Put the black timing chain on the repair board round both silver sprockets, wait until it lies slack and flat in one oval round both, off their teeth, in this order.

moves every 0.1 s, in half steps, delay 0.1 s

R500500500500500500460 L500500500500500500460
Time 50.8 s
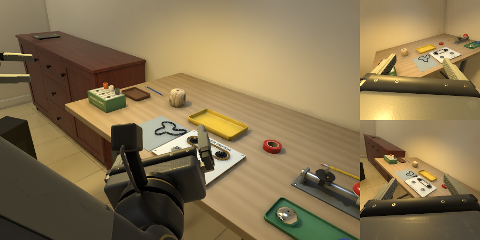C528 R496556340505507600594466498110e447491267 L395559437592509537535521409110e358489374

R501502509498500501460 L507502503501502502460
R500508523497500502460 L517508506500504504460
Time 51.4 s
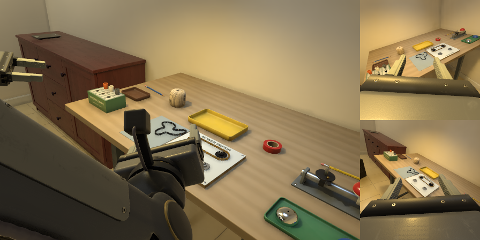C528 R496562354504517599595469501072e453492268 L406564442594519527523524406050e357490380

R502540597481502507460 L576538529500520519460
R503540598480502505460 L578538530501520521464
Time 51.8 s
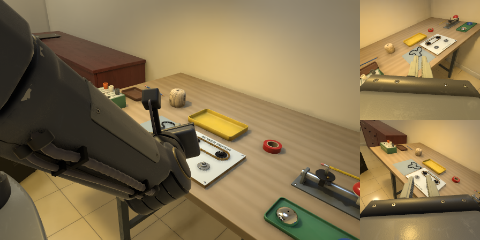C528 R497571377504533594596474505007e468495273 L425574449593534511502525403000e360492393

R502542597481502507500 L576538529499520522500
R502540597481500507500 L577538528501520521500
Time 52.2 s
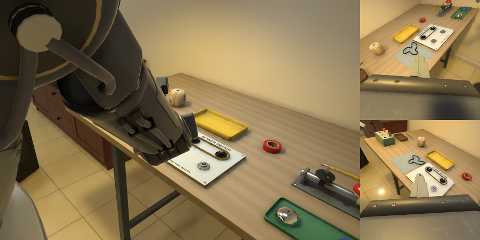C528 R497579396502545589597479508000e482500287 L439581455588547498485524404000e368495407

R503536582482502506500 L565534524500518519500
R501526564488502503500 L550526517501514513500
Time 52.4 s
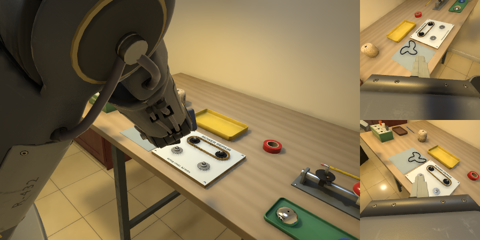C528 R498584405502551586598482509000e487503295 L447585458585553492477523405000e373498413

R502522550490502503500 L540520513502510511500
R500520547490500503500e520522546 L536518513502510511500
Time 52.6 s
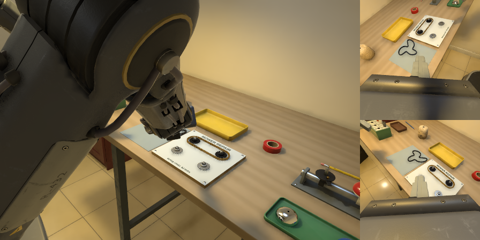C528 R497586411502554584598483509000e490506300 L451587459582556489472522406000e377499417

R504524554489500504500e478498581 L543522514500512512500
R502530569486500504500 L552528518499514514500
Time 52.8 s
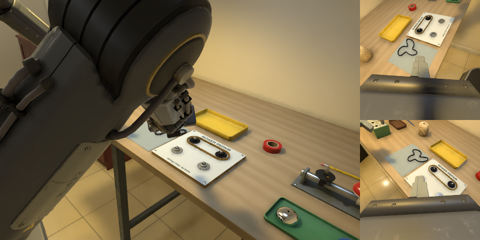C528 R498590418500559581598486510000e489507307 L457591461578561484466520408000e381501420

R501536579482502506500 L561536524500516519500
R502540585482502506500 L568538524500520519500
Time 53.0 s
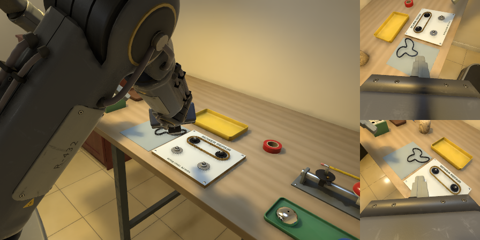C528 R498594427499564577599488511000e481506321 L464595464572566479458517411000e387505424

R503542591481502507500 L573540524500520519500
R504546593480502505500 L575544525501520521500
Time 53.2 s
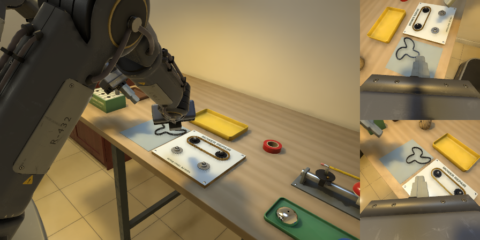C528 R499597435498568573599491511000e474509336 L470598467567569474452514413000e396510428

R502546592480502505500 L575544525501520521500
R503550591481502507500 L575546525501522521500
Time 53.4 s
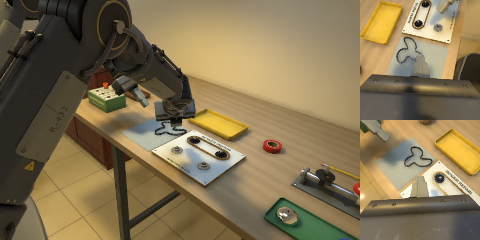C528 R499604447497575567599494511000e467516348 L480604470557575468443509418000e406518432

R502550590481502507500 L571546525502522520500
R502548581482502506500 L565544524501518518500
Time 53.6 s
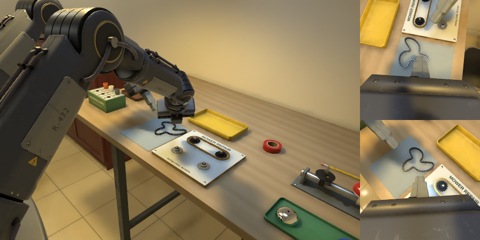C528 R499609457495579561599497512000e463528359 L487610473549579464436504423000e415528435

R501540567486502504500 L555538518502514515500
R501530548490502503500 L539528511502512511500
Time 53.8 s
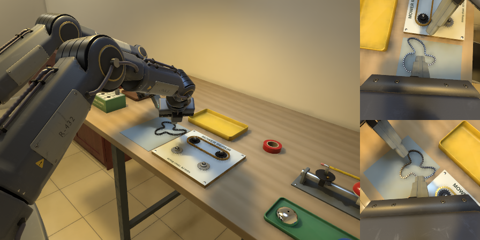C528 R499614464494582556599499511000e463539365 L492614475542582462432501427000e422538437

R500518528 L523516507501508506500
R499504510 L508504502
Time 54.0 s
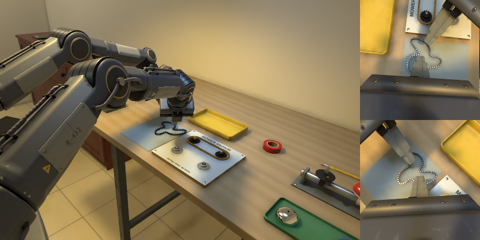C528 R499615466494583555599500511000e464546367 L494615476540583461430499428000e425545438

R498500501500500500500
R499496498
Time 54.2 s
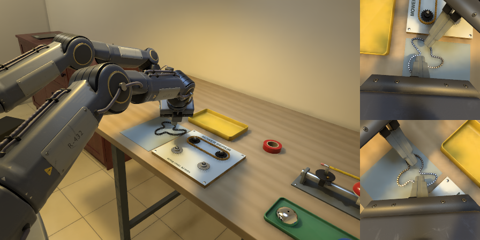C528 R499615466494583555599500511000e464547368 L494615476540583461430500428000e426546438

hold
hold
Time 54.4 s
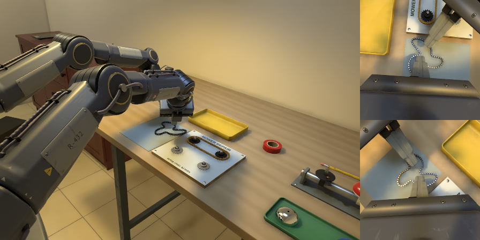C528 R499615466494583555599500511000e464548368 L494615476540583461430500428000e426546438

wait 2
R499496494 L499498494
L499496494
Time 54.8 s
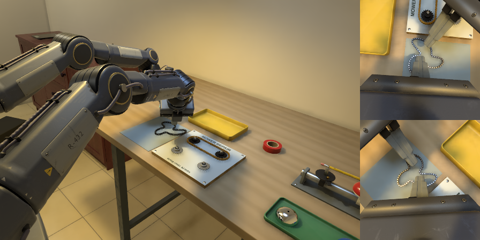C528 R499615466494583555599500511000e464547368 L494615476540583461430500428000e426546438

hold
hold
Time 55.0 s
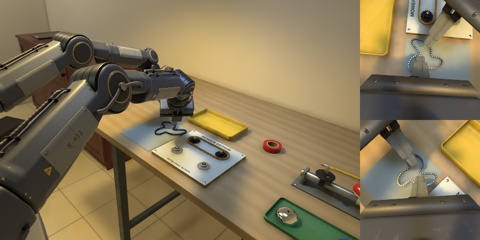C528 R499615466494583555599500511000e464547368 L494615476540583461430500428000e425545438

L499500498
R503506501 L501508502
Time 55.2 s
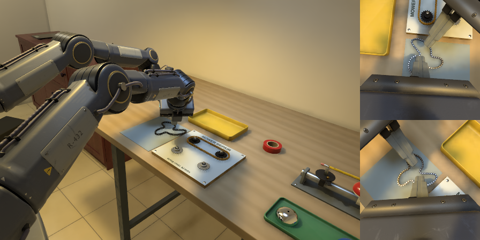C528 R499615466494583555599500511000e464547368 L494615476540583461430500428000e426545438

R504516507 L503516505
R504528507 L506526506
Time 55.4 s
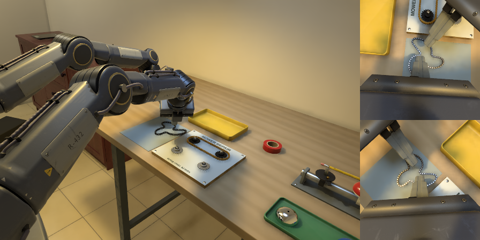C528 R500617467494583555599500511000e465550368 L495617477540583461430500428000e426548438

R505534504 L505534504
R503534501 L501534502
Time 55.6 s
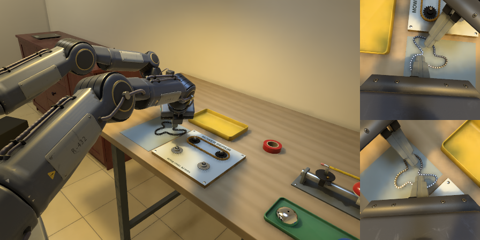C528 R500622468494583555599500511000e466553369 L496622478540583461430500428000e427552439

R500530500 L500530500
R499518498 L499520498
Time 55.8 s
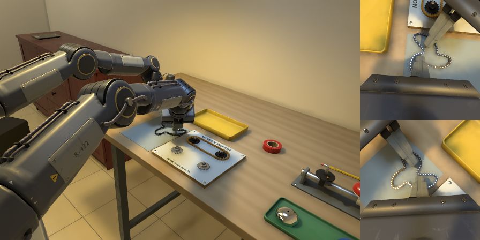C528 R500624468494583555599500511000e466556369 L496624478540583461430500428000e427555440

R500512496 L500512496
L500504496
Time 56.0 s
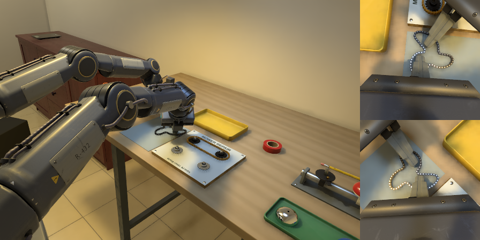C528 R500625468494583555599500511000e466556369 L496626478540583461430500428000e427556440

hold
hold
R503500489496498500500 L491500505502500503500
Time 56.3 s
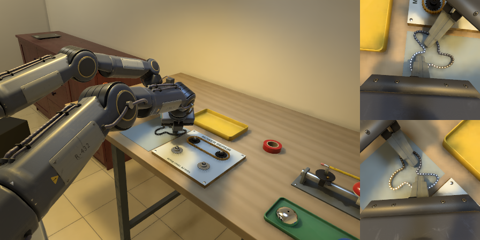C528 R500625468494583556599500511000e466557369 L496626478540583461430500428000e427556440

R505498481491496501500 L483498515506500506500
R503498475488492500500 L472498524510502508500
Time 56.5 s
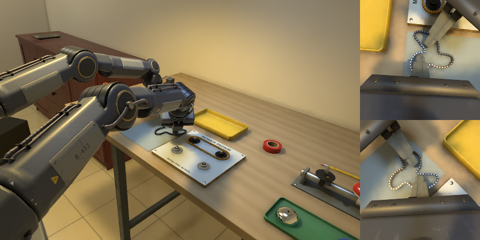C528 R501625467493584553599500512000e467557369 L494626480539584462430500428000e427556440

R495498473487488498500 L466500525511506510500
R484498473486480497500 L460500519511514510500
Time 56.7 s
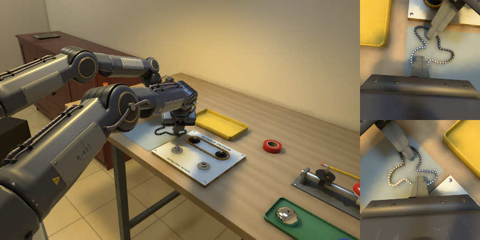C528 R501625464492587549599501516000e468557369 L491626482535587464429500430000e426557440

R473498470485474495500 L454500509511524510500
R466498467485472495500 L449500500513532511500
